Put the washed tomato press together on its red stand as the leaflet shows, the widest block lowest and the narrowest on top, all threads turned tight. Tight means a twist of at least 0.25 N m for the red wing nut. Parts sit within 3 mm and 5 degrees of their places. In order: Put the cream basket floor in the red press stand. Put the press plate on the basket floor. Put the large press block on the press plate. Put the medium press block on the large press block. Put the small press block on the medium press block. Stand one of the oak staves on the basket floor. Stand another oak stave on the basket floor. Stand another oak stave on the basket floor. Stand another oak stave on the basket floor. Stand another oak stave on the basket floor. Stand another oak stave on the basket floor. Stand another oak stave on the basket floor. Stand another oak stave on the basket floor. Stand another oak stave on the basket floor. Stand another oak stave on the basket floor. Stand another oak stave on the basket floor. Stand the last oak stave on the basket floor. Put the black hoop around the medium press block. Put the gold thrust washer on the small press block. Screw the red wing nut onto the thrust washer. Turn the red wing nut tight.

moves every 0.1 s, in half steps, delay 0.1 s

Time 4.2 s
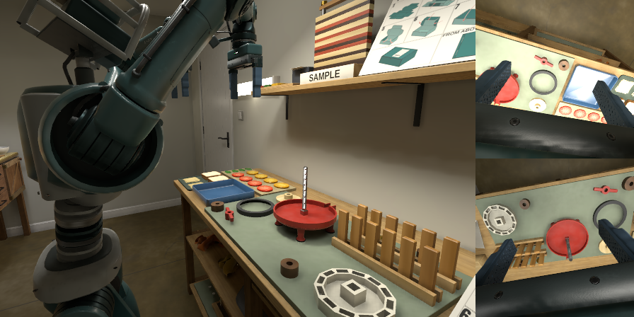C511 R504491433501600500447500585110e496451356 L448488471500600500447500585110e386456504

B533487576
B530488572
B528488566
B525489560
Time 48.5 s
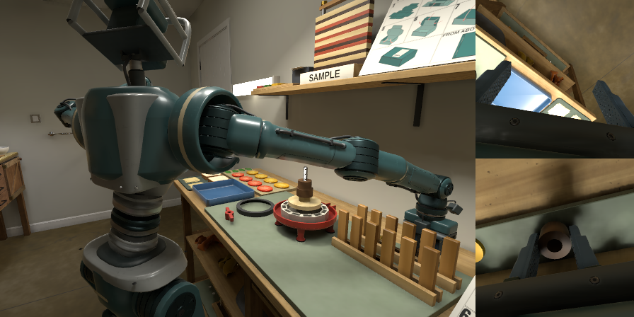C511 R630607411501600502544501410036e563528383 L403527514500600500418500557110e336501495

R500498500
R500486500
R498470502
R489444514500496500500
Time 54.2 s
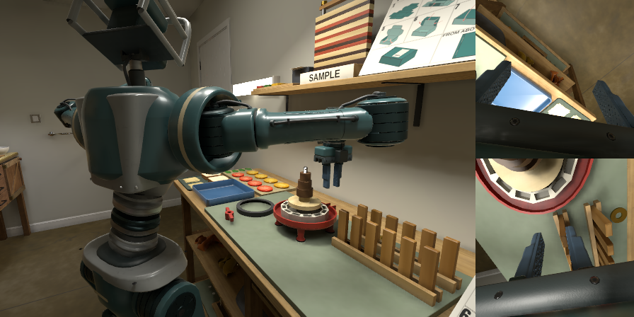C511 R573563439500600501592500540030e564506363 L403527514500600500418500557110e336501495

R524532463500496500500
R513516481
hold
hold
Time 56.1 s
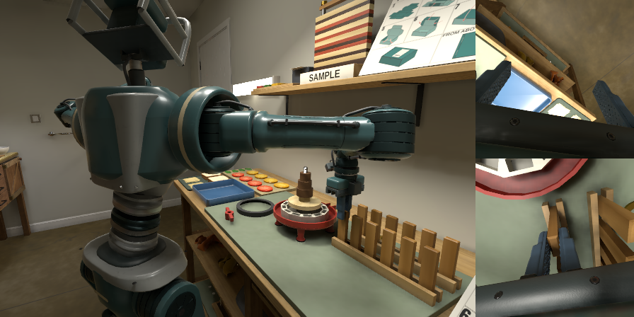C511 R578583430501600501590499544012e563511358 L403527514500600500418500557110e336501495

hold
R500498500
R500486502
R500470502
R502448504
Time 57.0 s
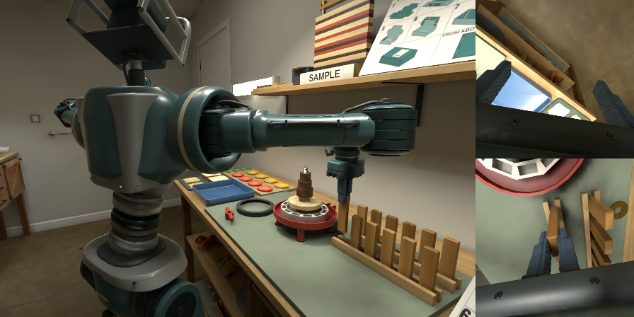C511 R579568434501600501587499549011e563508359 L403527514500600500418500557110e336501495

R504436608500424500500
R483454615500416500500
R463472619500414500500
R449486618500412500500
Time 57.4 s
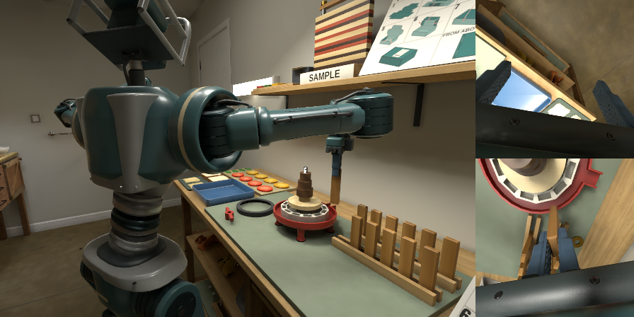C511 R579554456500600501551499586011e565503381 L403527514500600500418500557110e337501495

R439496612500414500500
R430500595502422500500
R427500571502432500500
R427502533502446500500
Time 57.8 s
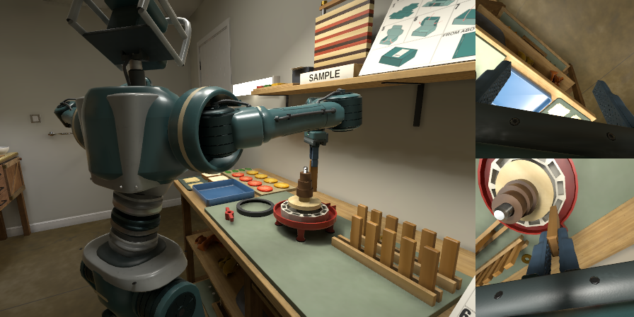C511 R565552479500600500491500600011e561502404 L403527514500600500418500557110e337501495

R430506501500462500500e498492504
R447518484500476500500e504500490
R465532483500488502500e507512486
R482536489500496502500
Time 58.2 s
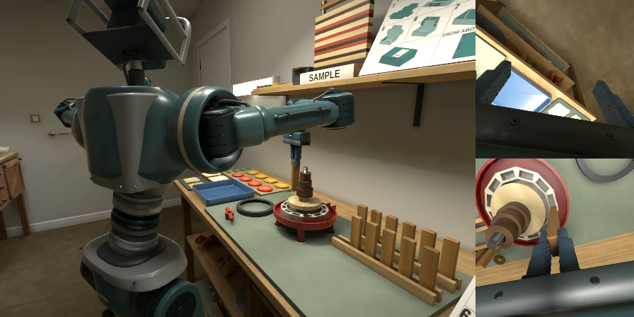C511 R552553483501600501462499593011e560502407 L403527514500600500418500557110e337501495

R494528496
R498514498
R500504500
R502500500
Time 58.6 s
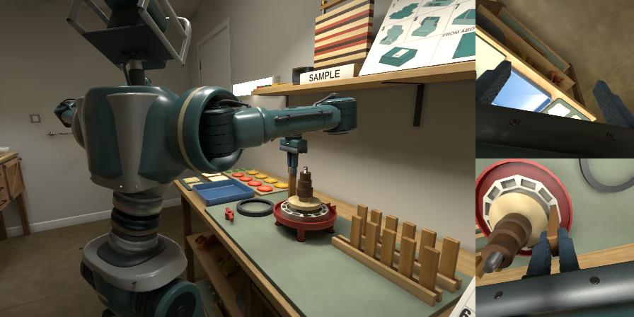C511 R549560481500600501459499591011e560504405 L403527514500600500418500557110e336501495

hold
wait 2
R500502500
R500506500
R502510498500498500500
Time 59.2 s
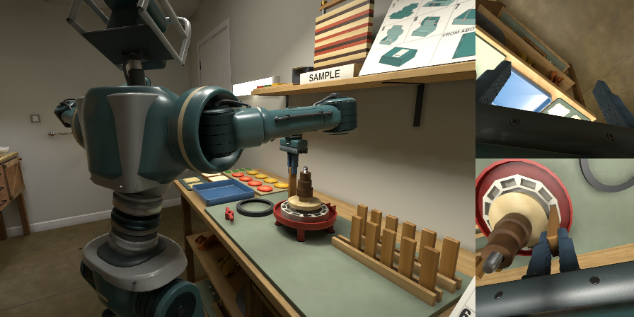C511 R549560481500600501459499591011e560504405 L403527514500600500418500557110e336501495

R502512498
R500512500
R500510500
R500510500
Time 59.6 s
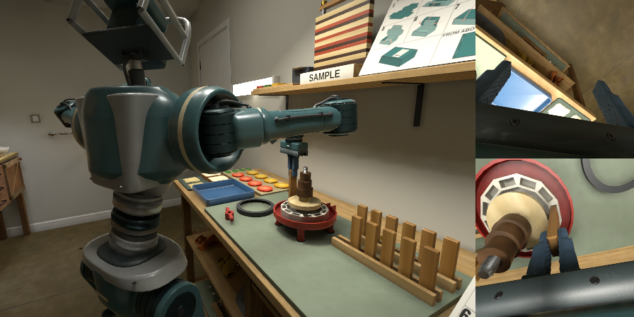C511 R549562481500600501458499591011e561505405 L403527514500600500418500557110e336501495

R500510500
R500512500
R500510500
R500510500
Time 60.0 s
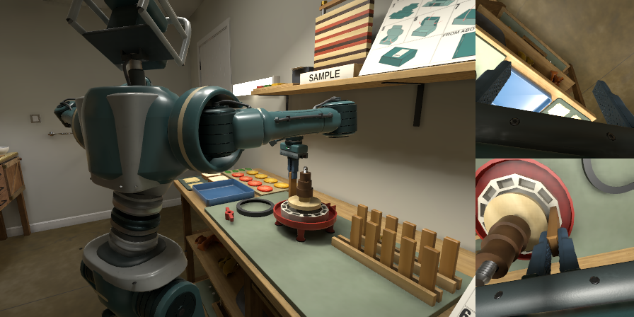C511 R549565481500600501458499591011e561506405 L403527514500600500418500557110e336501495

R500510500
R500510500
R500508500
R500506500
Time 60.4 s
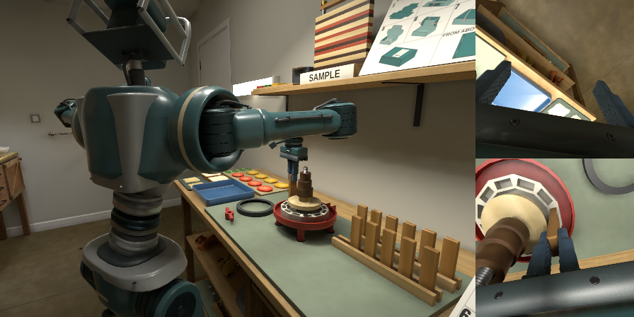C511 R549567481500600501458499591011e561507405 L403527514500600500418500557110e336501495

hold
hold
R500502500500500500513
hold
hold
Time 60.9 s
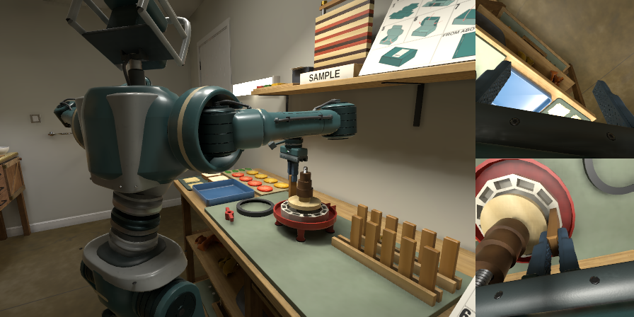C511 R549567481500600501458499591011e561508405 L403527514500600500418500557110e336501495

hold
R500498500
R500486500
R502470500500500500506
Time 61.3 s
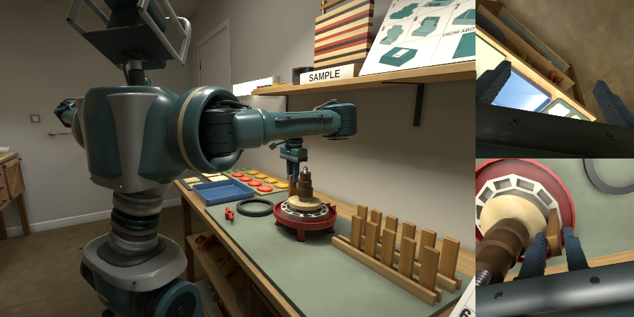C511 R549568481500600501458499591024e561508405 L403527514500600500418500557110e336501495

R504448498500502500500
R514434497500508500500
R540438490500522500500
R567450479500540500500
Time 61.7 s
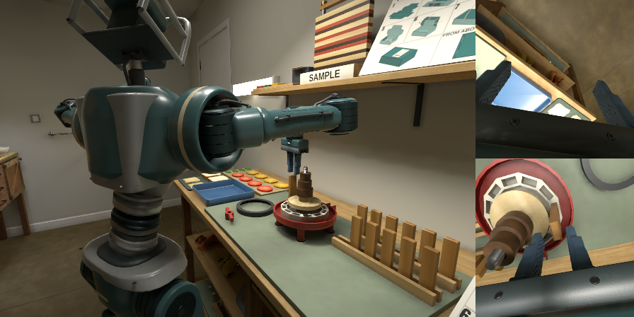C511 R550559480500600501459499591030e561504405 L403527514500600500418500557110e336501495

R580474465500558500500
R582496453500572500500
R581518439500580500500
R575532429500584500500e513506434
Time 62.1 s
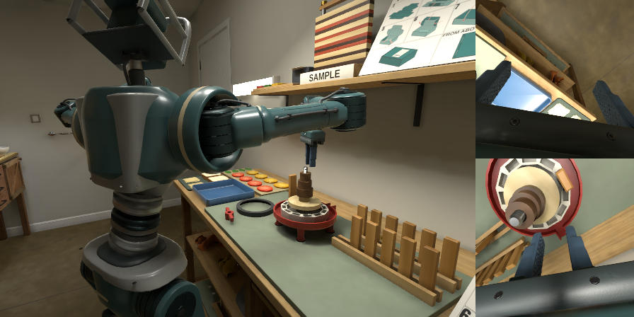C511 R566551473500600501500499600030e563502397 L403527514500600500418500557110e336501495

R569542425498584500500
R567544423498584500500
R565546423500584498500
R563544427500578498500
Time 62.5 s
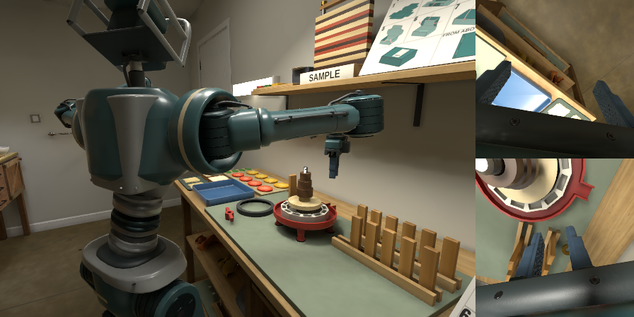C511 R582559458500600501559500581030e565504384 L403527514500600500418500557110e337501495

R557540432500558500500
R548534444500536500500
R534524459500518500500
R521514475
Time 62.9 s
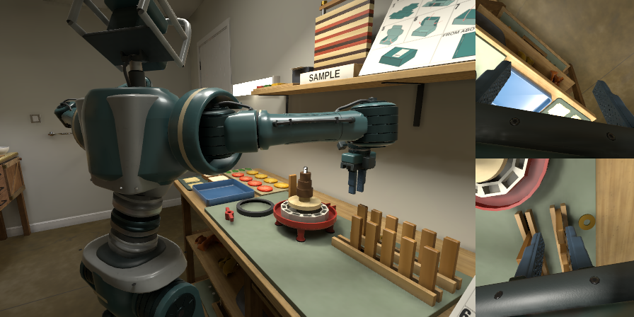C511 R595568443500600501588499547030e565508373 L403527514500600500418500557110e337501495

R508508488
hold
R500500500
hold
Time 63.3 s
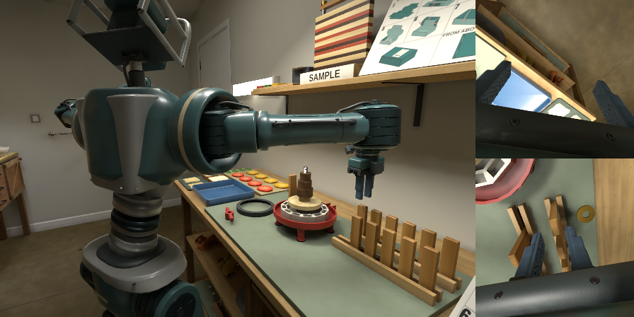C511 R597570440500600501589499545030e565509371 L403527514500600500418500557110e337501495

R500502502
R500514500500502500500
R500530500
R502546500
R500552500498500498500
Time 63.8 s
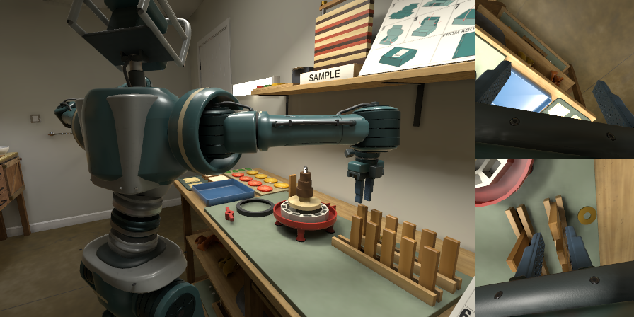C511 R597574440500600501590499544030e565510371 L403527514500600500418500557110e337501495

R500542500
R500526500500500500470
R500512500
hold
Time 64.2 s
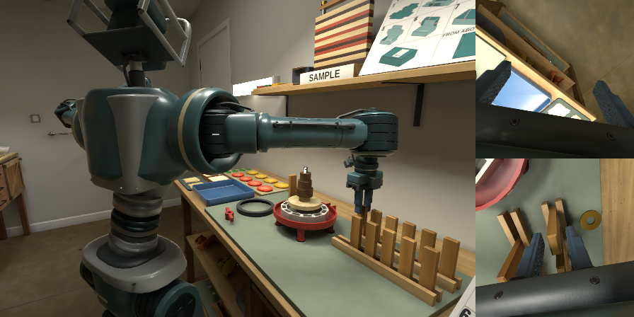C511 R598582440501600500590499544026e565513373 L403527514500600500418500557110e337501495

hold
hold
hold
R500496500
R500486500
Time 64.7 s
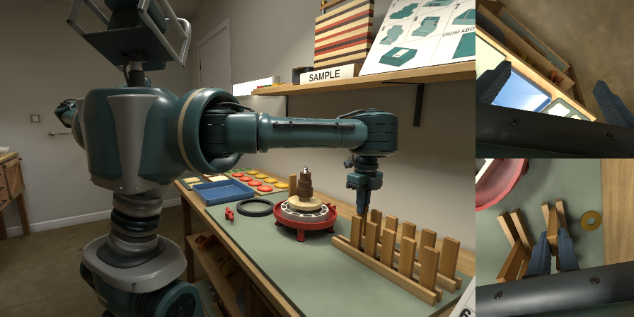C511 R598582440501600500590499544011e565513373 L403527514500600500418500557110e337501495

R500472500
R500450502
R500432506500496500500e498472498
R499416522500488500500
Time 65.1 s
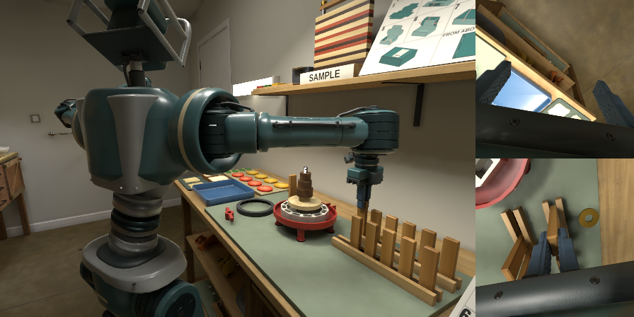C511 R598576440501600501590499544011e565511372 L403527514500600500418500557110e337501495

R496410540500478500500
R488422556500466500500
R477438567500458500500
R455460580500450500500
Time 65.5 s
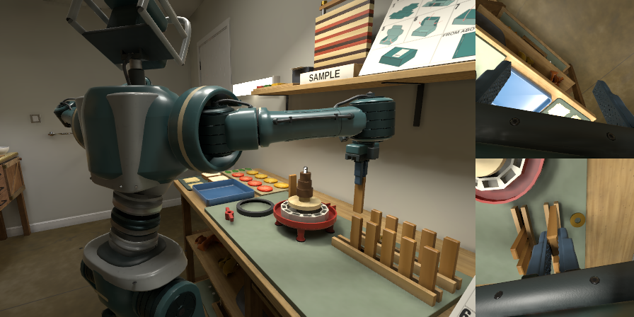C511 R596558448501600501582499558011e565505378 L403527514500600500418500557110e336501495

R436476589500444500500
R424490591500442500500
R418496589500442500500
R415500581500444500500e483492565
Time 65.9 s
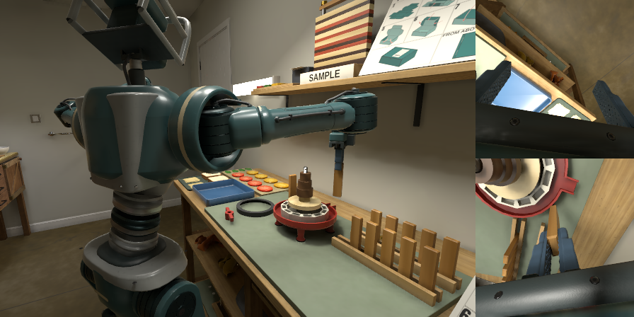C511 R586552463501600501557499582011e564502392 L403527514500600500418500557110e336501495

R415502571500448502500e482492559
R420502549500460502500
R431508529500474500500
R453522512502486500500
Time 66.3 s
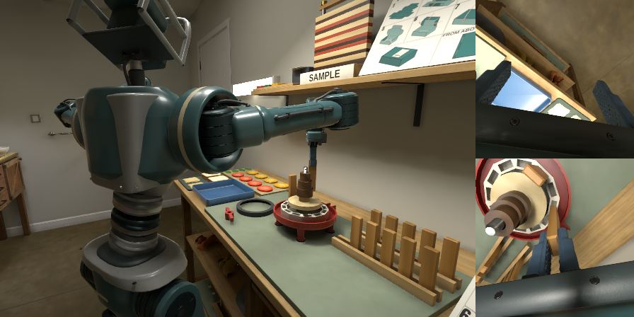C511 R565552480500600500517500598011e560501405 L403527514500600500418500557110e336501495

R472534505502492502500
R488534500
R498524500
R500512500
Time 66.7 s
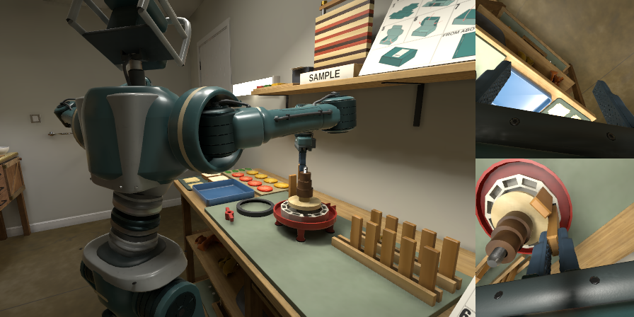C511 R558558482500600501510499600011e560504406 L403527514500600500418500557110e336501495

R500504500
hold
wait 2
R502504500498500498500
R502510498
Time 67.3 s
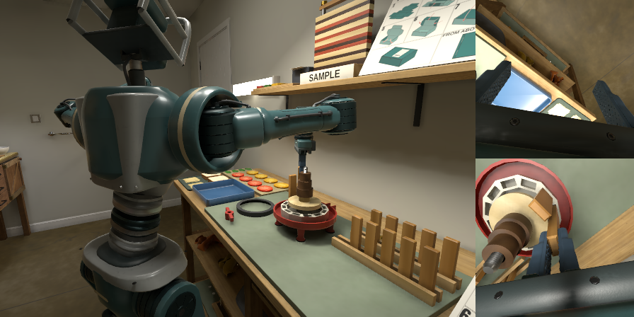C511 R558560482500600501510499600011e560504406 L403527514500600500418500557110e336501495

R502512498500500498500
R502512500
R500510500
R498510500
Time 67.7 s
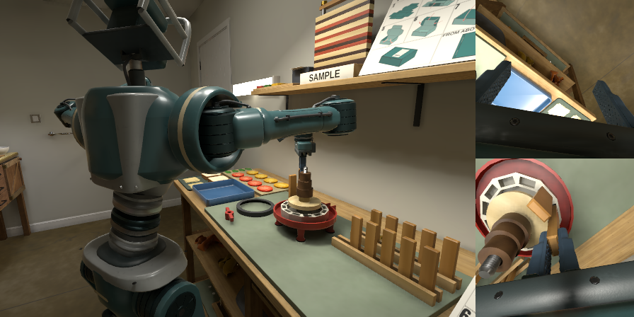C511 R559562482501600501510499599011e560505406 L403527514500600500418500557110e336501495

R500512500
R502512500
R502510500
R500510500
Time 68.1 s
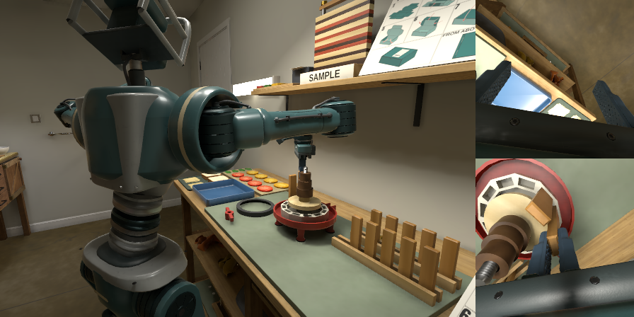C511 R558565482501600501510499600011e560506406 L403527514500600500418500557110e336501495

R500510500
R500510500
R502510500
hold
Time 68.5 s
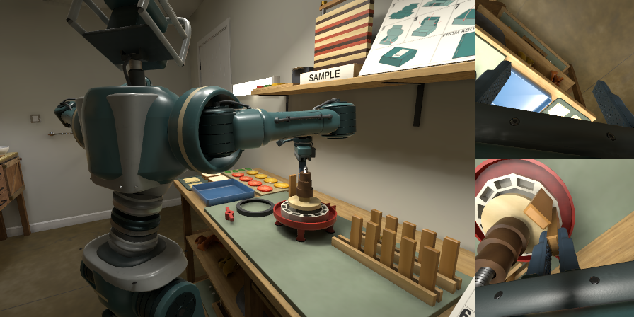C511 R558567482501600501510499600011e560507406 L403527514500600500418500557110e336501495

hold
hold
R500502500500500498513
hold
hold
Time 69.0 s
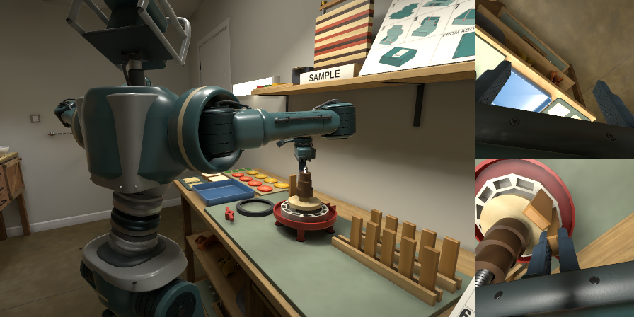C511 R558567482501600501510499599012e560508406 L403527514500600500418500557110e336501495

R500500500
R500494500
R500482500
R500466500500500500506
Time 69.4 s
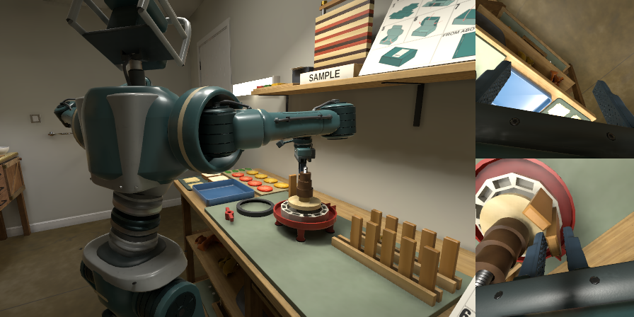C511 R559567482502600501510499600024e560507406 L403527514500600500418500557110e336501495

R504446496
R517436485500506500500
R536438463500516502500
R550454442500528502500
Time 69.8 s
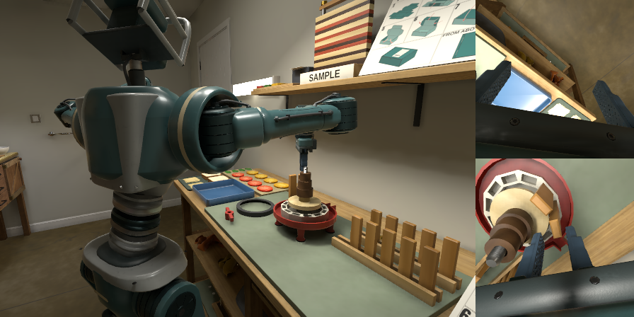C511 R560557481502600501512499599030e561503404 L403527514500600500418500557110e336501495

R557478424500540500500
R552502410500548500500
R544522398500554500500e514506404
R537536391498558500500
